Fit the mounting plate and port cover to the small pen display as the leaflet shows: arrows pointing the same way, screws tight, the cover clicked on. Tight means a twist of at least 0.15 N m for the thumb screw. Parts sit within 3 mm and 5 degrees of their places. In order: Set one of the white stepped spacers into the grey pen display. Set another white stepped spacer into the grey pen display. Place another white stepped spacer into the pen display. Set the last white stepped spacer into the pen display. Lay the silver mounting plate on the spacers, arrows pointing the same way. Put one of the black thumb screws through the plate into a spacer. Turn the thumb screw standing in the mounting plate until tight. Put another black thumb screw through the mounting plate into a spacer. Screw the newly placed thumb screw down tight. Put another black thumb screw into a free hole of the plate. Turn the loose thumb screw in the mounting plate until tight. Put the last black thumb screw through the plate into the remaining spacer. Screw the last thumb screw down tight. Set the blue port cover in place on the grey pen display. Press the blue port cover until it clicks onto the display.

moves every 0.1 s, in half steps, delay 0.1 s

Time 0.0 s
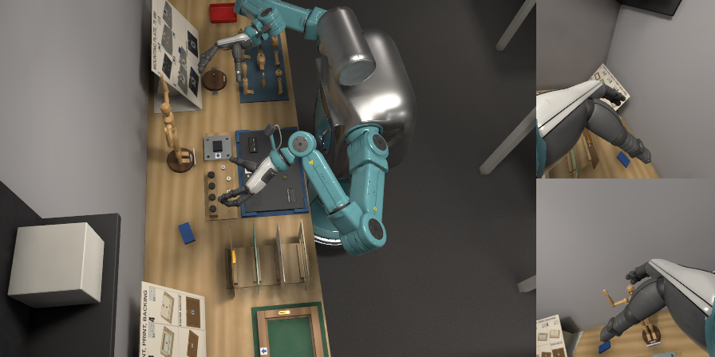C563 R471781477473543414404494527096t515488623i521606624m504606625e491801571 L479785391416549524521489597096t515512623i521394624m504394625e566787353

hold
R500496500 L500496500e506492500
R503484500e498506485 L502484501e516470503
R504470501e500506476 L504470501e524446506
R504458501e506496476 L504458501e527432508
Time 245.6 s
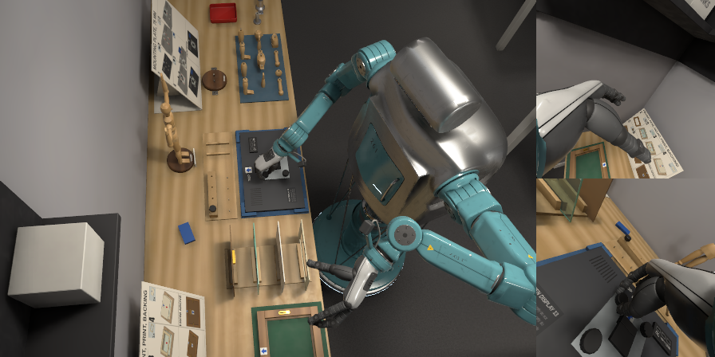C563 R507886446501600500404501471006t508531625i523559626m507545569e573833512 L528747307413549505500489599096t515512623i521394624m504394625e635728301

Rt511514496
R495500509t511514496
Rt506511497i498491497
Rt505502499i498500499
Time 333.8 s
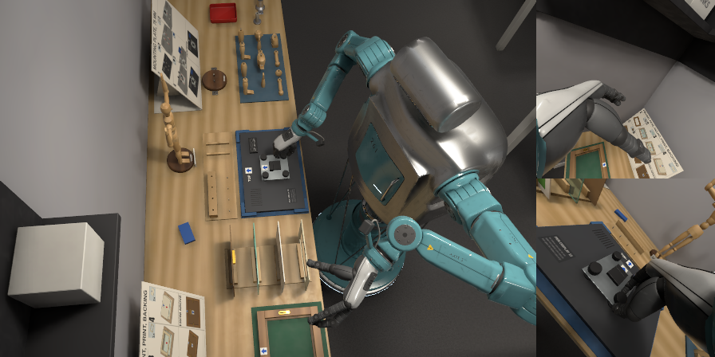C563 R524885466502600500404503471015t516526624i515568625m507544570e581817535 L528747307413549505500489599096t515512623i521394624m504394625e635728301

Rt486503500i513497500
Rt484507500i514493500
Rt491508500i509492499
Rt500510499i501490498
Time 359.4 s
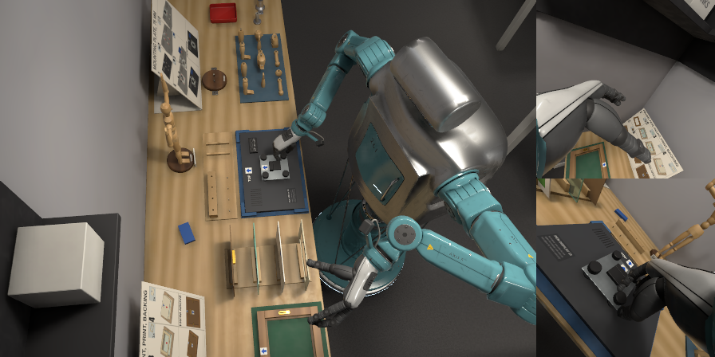C563 R523886467502600501404502471008t500530624i529562625m507544570e581816535 L527747307413549505500489599096t515512623i521394624m504394625e635728301

Rt507513499i496488497
Rt511514498i494486496
Rt511507500i495489497
Rt511506499i495490496
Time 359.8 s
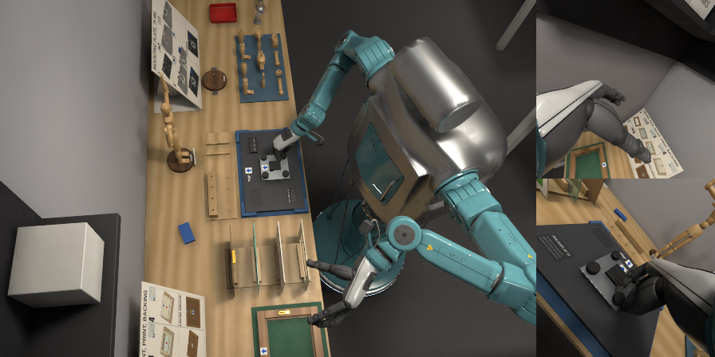C563 R523886467502600501404502472000t503537624i528559625m507544570e581816535 L527747307413549505500489599096t515512623i521394624m504394625e635728301

Rt512506499i494489496
Rt513507497i494489495
Ri494489495
Rt514509497i494488495
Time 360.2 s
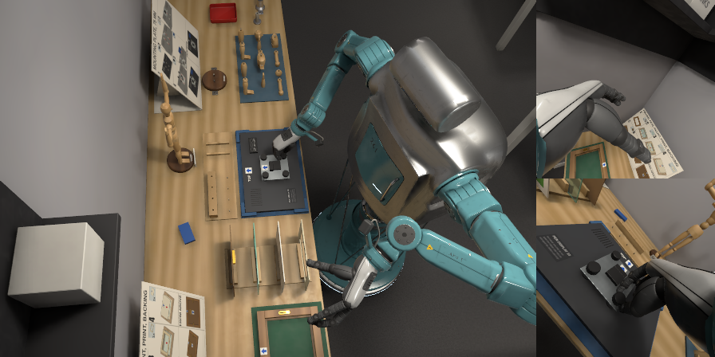C563 R523886467502600501404502471003t505534623i523561625m507544570e581816535 L527747307413549505500489599096t515512623i521394624m504394625e635728301

Rt514510496i495488495
Rt513512496i496487495
Rt512513496
Rt507498500i498502500
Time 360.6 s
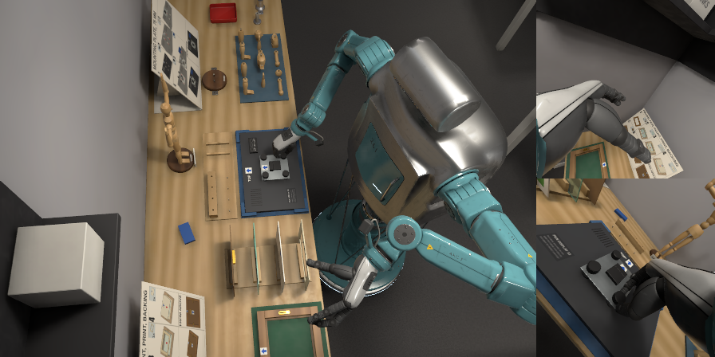C563 R523886467502600501404502471007t512531624i515563625m507544570e581816535 L527747307413549505500489599096t515512623i521394624m504394625e635728301

Rt505495500i499505500
Rt504494500
Rt497496500i504502500
Rt489500500i510499500
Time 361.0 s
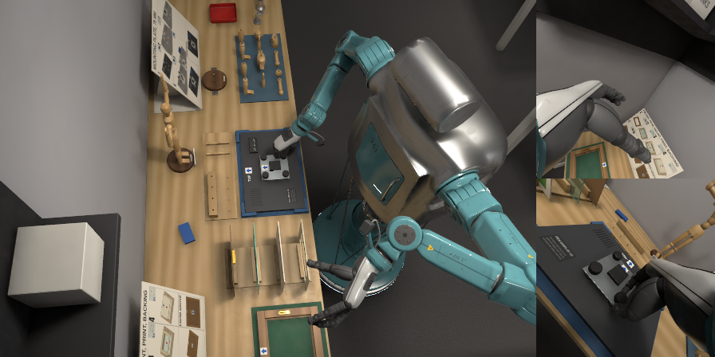C563 R524886466503600500404503471015t516525624i516568625m507544570e581816535 L528747307413549505500489599096t515512623i521394624m504394625e635728301

Rt484505500i514495500
Rt486508500i513493500
Rt495509500i506492500
Rt504512499i499490498
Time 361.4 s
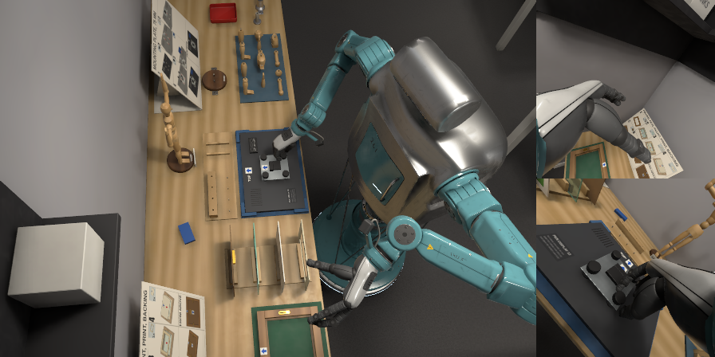C563 R523886467502600501404502472006t500532624i530561625m507544570e581816535 L527747308413549505500489599096t515512623i521394624m504394625e635728301

Rt510514498i494487496
Rt512508499
hold
Rt511505499i495490496
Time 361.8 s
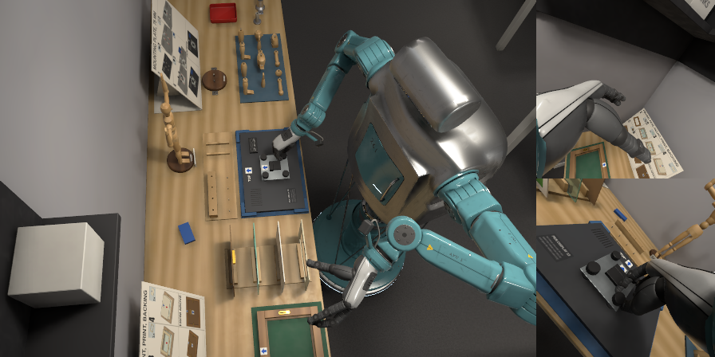C563 R523886467502600501404502471000t503539623i528559625m507544570e581816535 L527747307413549505500489599096t515512623i521394624m504394625e635728301

Rt512505499i494490496
Rt512505498i493490495
Rt513506497i493489495
Rt513507497i494488495
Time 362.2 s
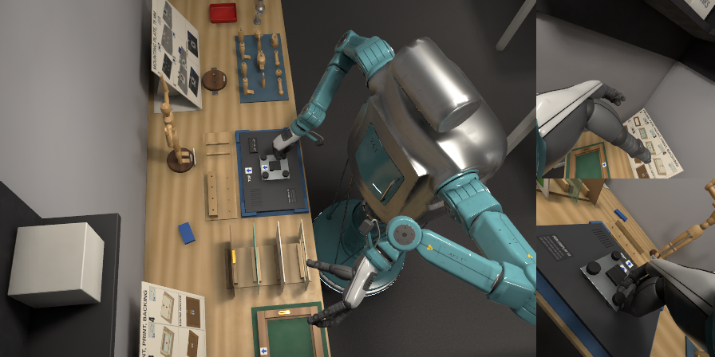C563 R523886467502600501404502471002t506536623i522562625m507544570e581816535 L527747307413549505500489599096t515512623i521394624m504394625e635728301

Rt513509497i495487496
Rt512511497
Rt507497501i497501500
Rt506495500i500503500
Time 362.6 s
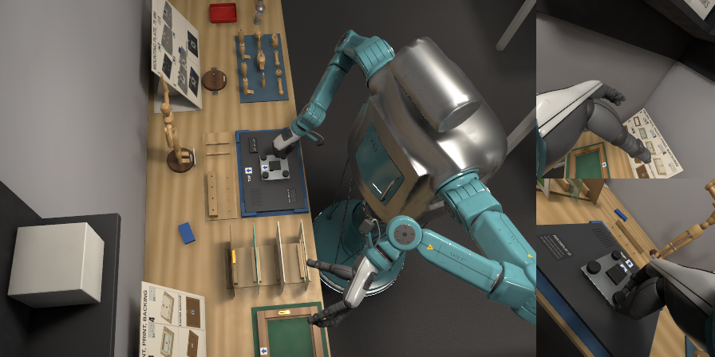C563 R523886467502600501404502471007t512531624i515564626m507544570e581816535 L528747307413549505500489599096t515512623i521394624m504394625e635728301

Rt505493500i499505500
Rt500496500i501503500
Rt492498500i507501500
Rt486503500i513497500
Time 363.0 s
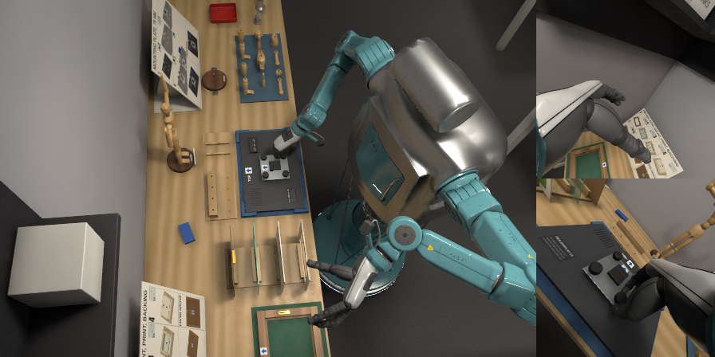C563 R524886466503600500404503471016t514525624i517568626m507544570e581816535 L528747307413549505500489599096t515512623i521394624m504394625e635728301

Rt485507500i515493500
Rt491509500i509492499
Rt500511499i501490498
Rt508513499i495488497
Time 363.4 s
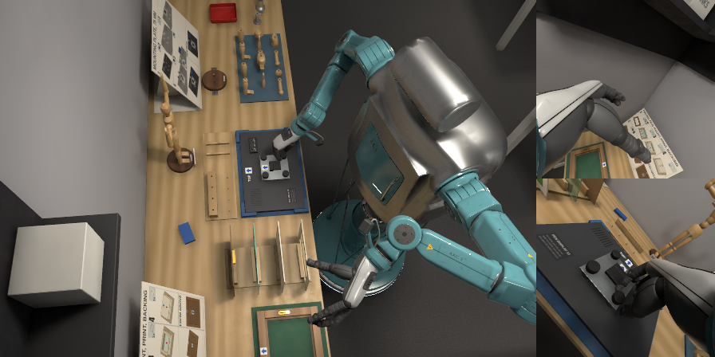C563 R523886467502600501404502472003t500534624i530561625m507544570e581816535 L527747308413549505500489599096t515512623i521394624m504394625e635728301

Rt511513498i493485496
Rt510506499i494489496
Rt510505499
Rt512505498i495490495
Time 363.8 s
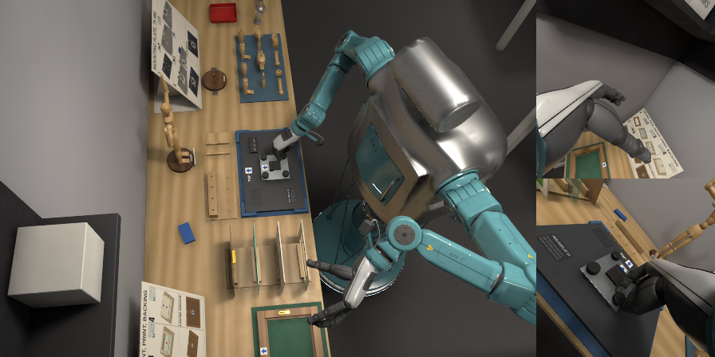C563 R523886467502600500404502471000t503538623i526560626m507544570e581816535 L527747307413549505500489599096t515512623i521394624m504394625e635728301

Ri495489495
Rt513507497i494489495
Rt513508497i494488495
Rt514509497i495488496
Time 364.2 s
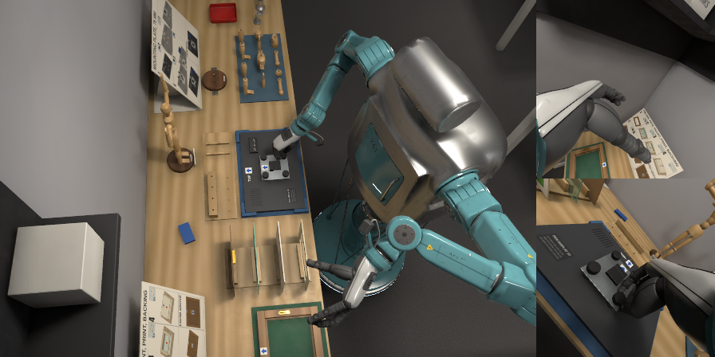C563 R523886467502600501404502471004t506534623i520562625m507544570e581816535 L527747307413549505500489599096t515512623i521394624m504394625e635728301

Ri497487496
hold
Rt508496501i498502500
Rt508493501i498505500
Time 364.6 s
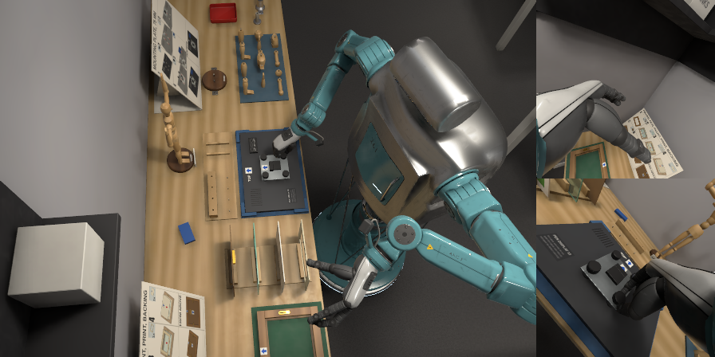C563 R523886467502600501404502471007t509532624i516563625m507544570e581816535 L527747307413549505500489599096t515512623i521394624m504394625e635728301

Rt507493501i499505500
Rt498497500i505502500
Rt488501500i511498500
Rt484506500i514494500
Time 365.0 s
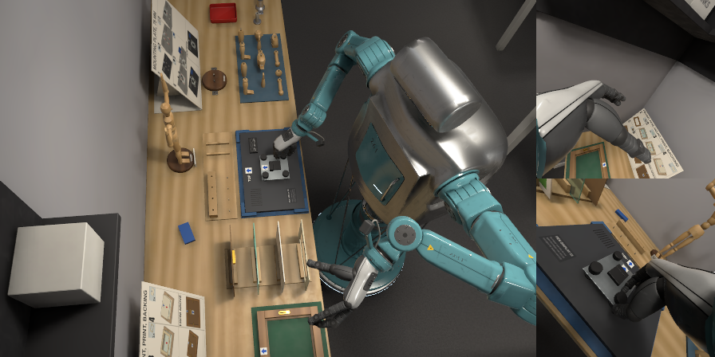C563 R524886466503600500404503471015t511526624i520567626m507544570e581816535 L528747307413549505500489599096t515512623i521394624m504394625e635728301

Rt487508499i511493499
Rt496509499i504492499
Rt506512499i498489498
Rt511514498i494486496
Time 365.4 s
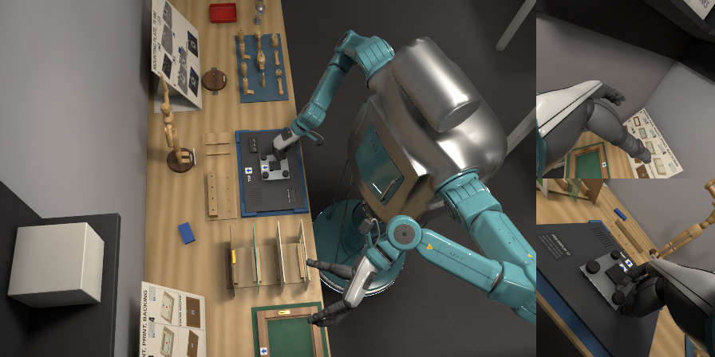C563 R523886467502600501404502472001t502536624i529560625m507544570e581816535 L527747307413549505500489599096t515512623i521394624m504394625e635728301

Rt511508499i494489496
R507502495t511506499
Rt512506499i495489496
Rt513507498i495489495
Ri494489495
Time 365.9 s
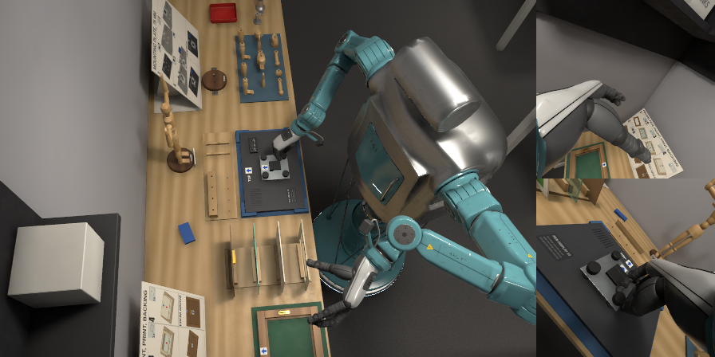C563 R523886467502600501404502471000t503537623i526560625m507544570e581816535 L527747307413549505500489599096t515512623i521394624m504394625e635728301

Rt514508497i493489495
Rt516508497i494488495
Rt516510497i495487496
Ri498487496
